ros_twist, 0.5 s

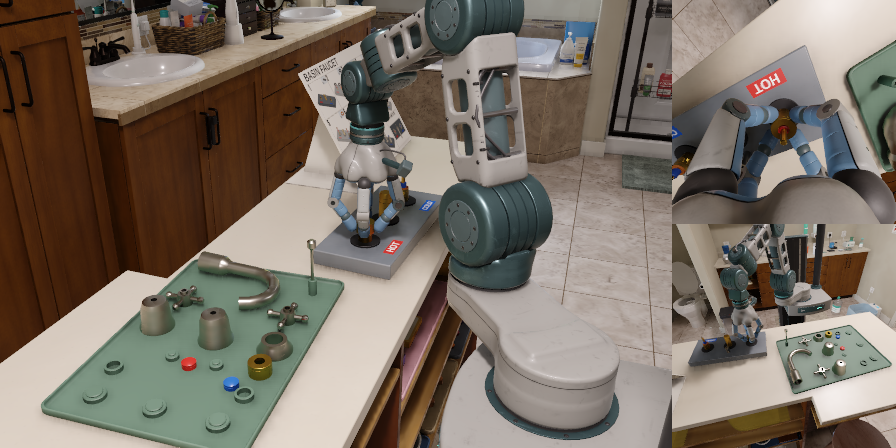R 411 -350 70, 0 0 -100, 97 24 0, 27, tips 0 -24 156, 23 0 157, 0 22 157, -23 0 157. Base. Camera 83 696 589, 31 -85 -43, -94 -34 -1

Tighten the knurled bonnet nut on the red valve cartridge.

twist: {linear: {x: 0.000, y: 0.000, z: -0.001}, angular: {x: 0.00, y: 0.00, z: -2.03}}
gripper: {position: 0.012}
thumb: {thumb_x: 0.000, thumb_y: 0.000, thumb_z: 0.000}
index: {index_x: 0.000, index_y: 0.000, index_z: 0.000}
middle: {middle_x: 0.000, middle_y: 0.000, middle_z: 0.000}
ring: {ring_x: 0.000, ring_y: 0.000, ring_z: 0.000}
cmd_vel: {linear: {x: 0.000, y: 0.000}, angular: {z: 0.000}}
